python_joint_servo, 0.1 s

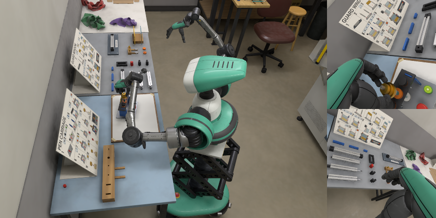R joints 126 93 -71 105 -87 97 -168, 404 -459 329, 0 1 -100, 100 0 0, 96, tips 15 -12 123, 21 106 124, 4 106 125, -13 107 122, -28 104 102. L joints 84 23 -60 101 47 -93 51, 556 0 160, 1 0 -100, -98 21 -1, 23, tips 15 -27 125, 24 -66 126, 6 -65 125, -10 -43 56, -22 -41 51. Torso joints 199. Base. Camera -44 1011 1286, 21 -65 -73, -92 -38 6
right.servo_j([2.191, 1.629, -1.231, 1.835, -1.517, 1.701, -2.927])
right.gripper.move(0.096)
right.move_thumb(0.015, -0.012, 0.123)
right.move_index(0.021, 0.106, 0.124)
right.move_middle(0.004, 0.106, 0.125)
right.move_ring(-0.013, 0.107, 0.122)
right.move_little(-0.028, 0.104, 0.102)
left.servo_j([1.472, 0.406, -1.051, 1.770, 0.821, -1.627, 0.895])
left.gripper.move(0.023)
left.move_thumb(0.015, -0.027, 0.125)
left.move_index(0.024, -0.066, 0.126)
left.move_middle(0.006, -0.065, 0.125)
left.move_ring(-0.010, -0.043, 0.056)
left.move_little(-0.022, -0.041, 0.051)
torso.move(0.199)
base.move(0.000, 0.000, 0.000)

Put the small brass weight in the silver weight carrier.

left.gripper.move(0.032)
left.move_thumb(0.015, -0.024, 0.125)
left.move_index(0.023, -0.070, 0.126)
left.move_middle(0.006, -0.072, 0.125)
left.move_ring(-0.010, -0.041, 0.063)
left.move_little(-0.021, -0.039, 0.057)
